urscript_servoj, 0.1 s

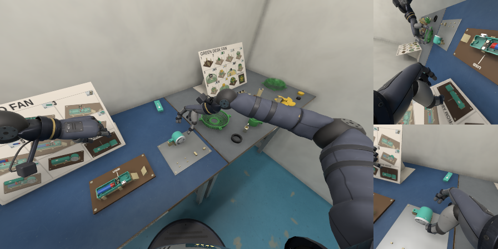R joints 78 40 -81 103 86 -46 39, 522 -5 93, -28 44 -86, 85 53 0, 66, tips 15 7 124, 24 87 125, 6 87 125, -10 41 66, -21 39 59. L joints 62 94 -60 129 96 -46 -44, 439 319 124, 43 16 -89, -35 94 0, 29, tips 15 -16 124, 15 -77 125, 6 -44 74, -10 -40 66, -22 -39 59. Torso joints 590. Base. Camera 131 -3 503, 70 -3 -72, -4 -100 0
servoj([1.3612, 0.6953, -1.4136, 1.7925, 1.5031, -0.8106, 0.6732]) # right
rq_move(81) # right
set_thumb([0.015, 0.007, 0.124]) # right
set_index([0.024, 0.087, 0.125]) # right
set_middle([0.006, 0.087, 0.125]) # right
set_ring([-0.010, 0.041, 0.066]) # right
set_little([-0.021, 0.039, 0.059]) # right
servoj([1.0770, 1.6443, -1.0425, 2.2566, 1.6694, -0.7969, -0.7708]) # left
rq_move(178) # left
set_thumb([0.015, -0.016, 0.124]) # left
set_index([0.015, -0.077, 0.125]) # left
set_middle([0.006, -0.044, 0.074]) # left
set_ring([-0.010, -0.040, 0.066]) # left
set_little([-0.022, -0.039, 0.059]) # left
set_torso([0.590])
set_base([0.000, 0.000, 0.0000])

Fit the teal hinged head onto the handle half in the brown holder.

servoj([1.3601, 0.6961, -1.4136, 1.7922, 1.5018, -0.8117, 0.6720]) # right
set_thumb([0.015, 0.006, 0.124]) # right
rq_move(177) # left
set_index([0.015, -0.076, 0.125]) # left
set_middle([0.007, -0.044, 0.074]) # left
set_little([-0.021, -0.039, 0.059]) # left
set_base([0.000, 0.000, -0.0002])
